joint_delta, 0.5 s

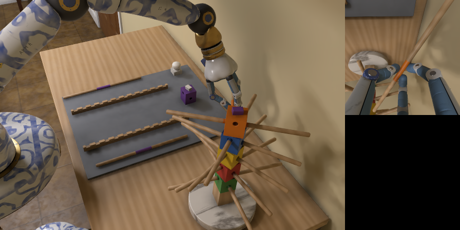R joints -12 51 -19 65 -13 52 36, 713 -83 180, 25 -41 -87, 83 -38 42, 16, tips 0 -14 147, 14 9 148, -14 9 147. Torso joints 574. Base. Camera 284 -680 807, 28 67 -68, 92 -38 0

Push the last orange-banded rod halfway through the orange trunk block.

R565388543448583600456497t500502499i500499499m500498499
